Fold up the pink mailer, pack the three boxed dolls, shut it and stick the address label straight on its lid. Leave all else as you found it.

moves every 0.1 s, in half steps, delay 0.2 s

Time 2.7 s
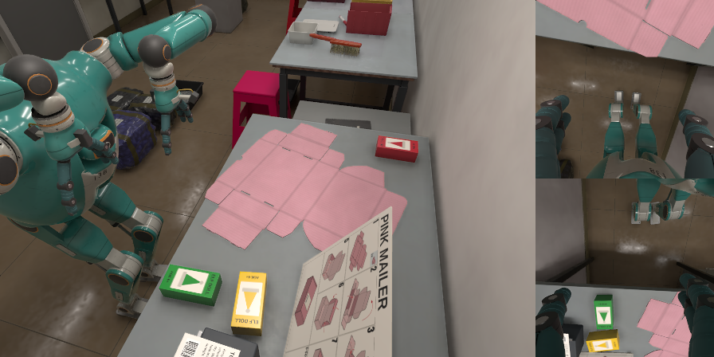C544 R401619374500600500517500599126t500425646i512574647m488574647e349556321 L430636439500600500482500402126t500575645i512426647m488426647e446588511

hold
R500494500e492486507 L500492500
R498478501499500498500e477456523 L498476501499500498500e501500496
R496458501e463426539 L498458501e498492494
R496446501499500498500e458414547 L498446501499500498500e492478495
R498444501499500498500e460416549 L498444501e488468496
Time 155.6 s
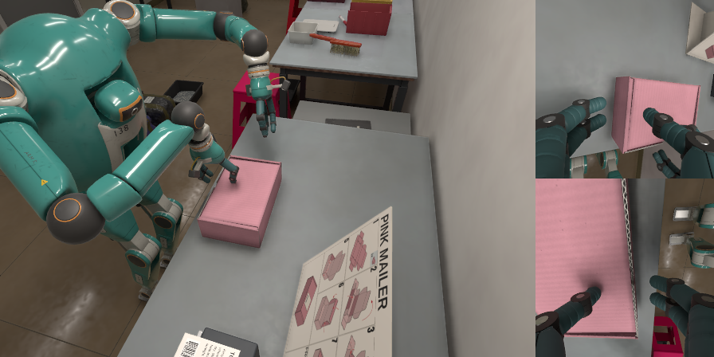C544 R460658416516597517405510530058t500463645i512538646m488538647e408614345 L493641445510588454481456412043t500531645i512470647m488470647e461603541

R507456449489462479500t500504500i500495500m500495500
R508466426486448469500i500495500
R508472417483440464500t500501500i500499500m500499500
R509474414480436463500t500505499i500497499m500496499
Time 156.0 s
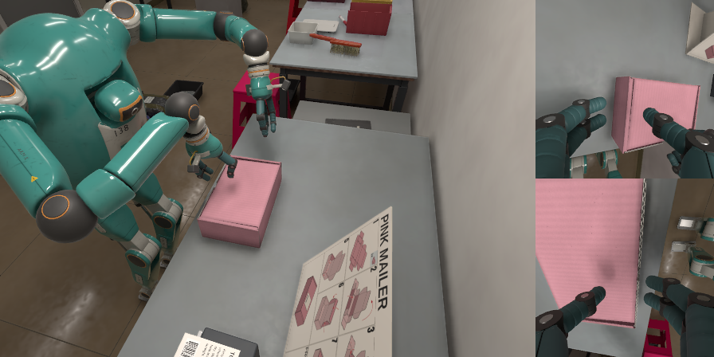C544 R461650410520597516403518515045t500469645i512532646m488531647e406609341 L493641446510588454481456412043t500531645i512470647m488470647e461602541

R508474412480434463500t500501500i500498500m500499500
R506476413479436466500t500503500i500497500m500497500
R504480414476436467500t500498501i500499501m500501501
R498486415470438473500m500501500
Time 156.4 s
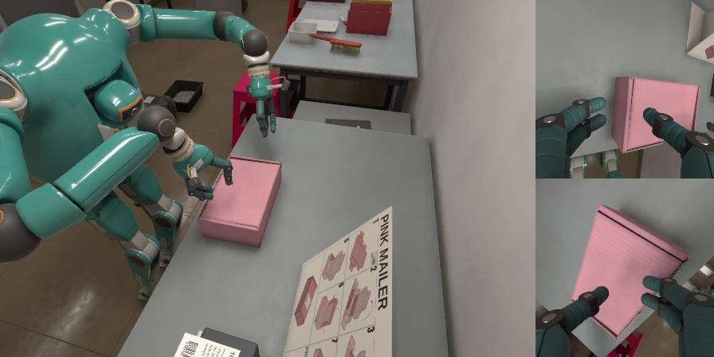C544 R463643389541590518419544461038t500472645i512529646m488527646e384600325 L493641445510588454481456412043t500531645i512470647m488470647e461603541

R492494416464440479500
R485502420458442484500
R477508419450444488500e448458487
R473512419445446491500
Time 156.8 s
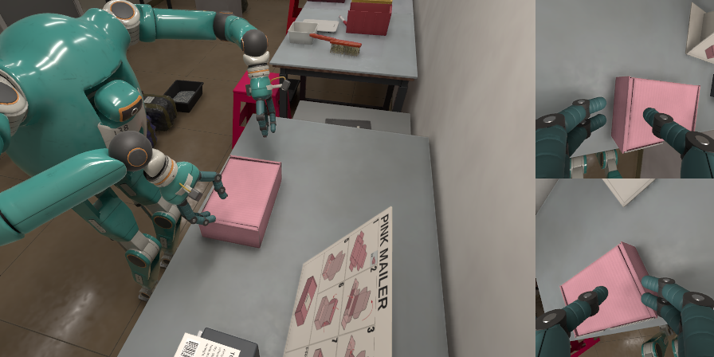C544 R463640373549585519450545426040t500471646i512528647m488528647e372594320 L493641445510588454481456412043t500531645i512470647m488470647e461603541

R470514423443450492500
R467518425442452492500
R466520423440450493500
R467520420440450493500
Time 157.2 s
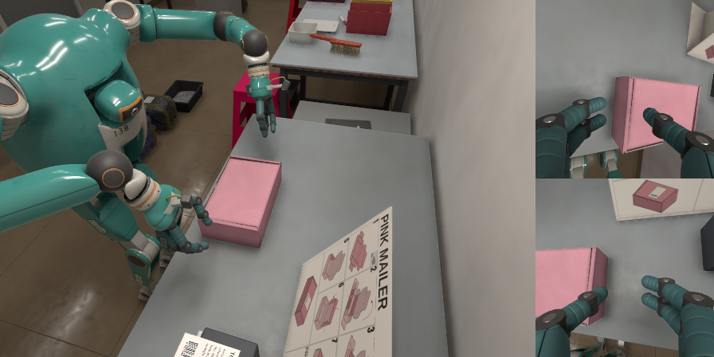C544 R458643356551586505489512401040t500471646i512528647m488528646e361586318 L493641445510588454481456412043t500531645i512470647m488470647e461603541

R467518420442450492500
R465518421443450494500
R466520423441450495500
R467520420440452493500
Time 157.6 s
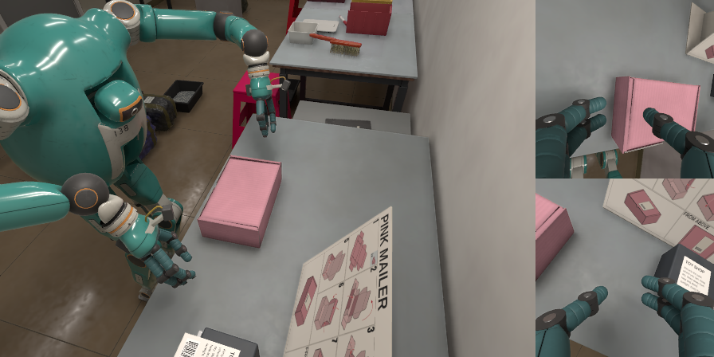C544 R450647336559580486529464411040t500471646i512528647m488528646e347576319 L493641445510588454481456412043t500531645i512470647m488470647e461603541

R467518420442452492500
R472514438454460495500
R485508467474478498500
R495504487487492498500
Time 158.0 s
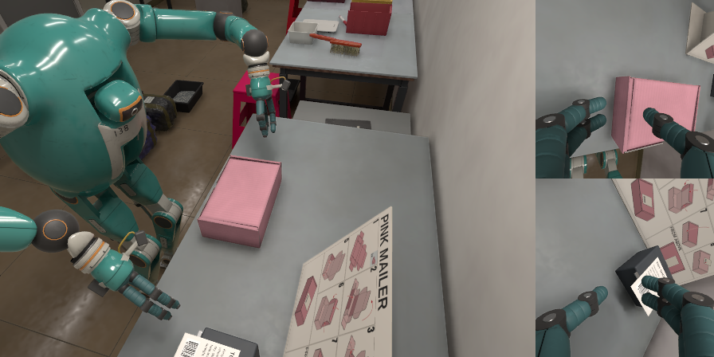C544 R444651321569569478550433445040t500471646i512528647m488528646e341570321 L493641445510588454481456412043t500531645i512470647m488470647e461603541

R498502492493496499500
R499502494495494498500
R499504494495494498500e494512501
R498504492495494498500
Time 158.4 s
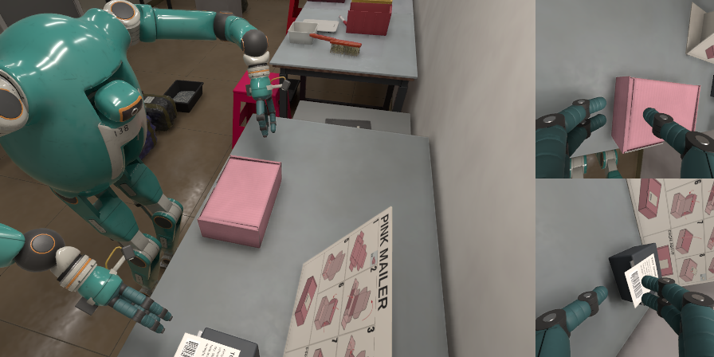C544 R442652316572565477554426461040t500471646i512528647m488528646e340569321 L493641446510588454481456412043t500531645i512470647m488470647e461603541

R495504491493496499500e484516500
R496502493493496499500e482520500
R496502493496494500500e484520500
R496504493496494500500e484518500
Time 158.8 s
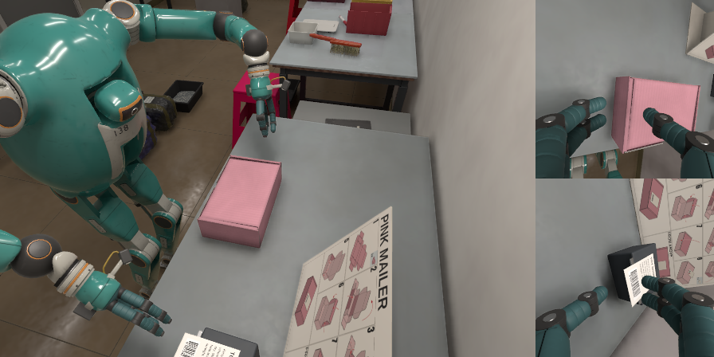C544 R441653314574563477555424467040t500471646i512528647m488528646e338571321 L493641445510588454481456412043t500531645i512470647m488470647e460602541

R497498490492494498500e482516500
R495504491493496499500e484516500
R497502490495496498500e491514500
R497502490495496498500e491512500
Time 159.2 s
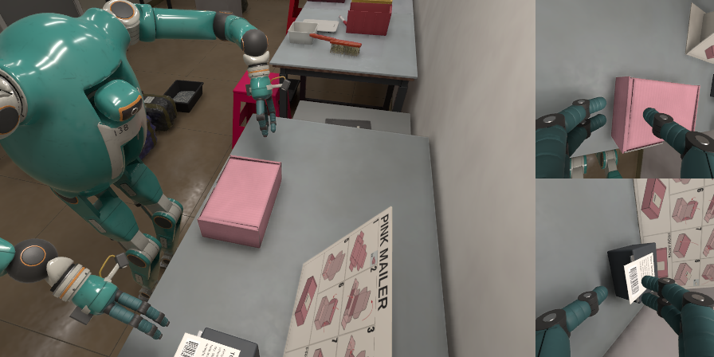C544 R440653312575562477556422473040t500471646i512528647m488528646e334576321 L493641445510588454481456412043t500531645i512470647m488470647e461603541

R495504491493494499500e487512500
R496502493493494499500e487514500
R496502493495494498500e489514501
R495504491496496500500e489512501
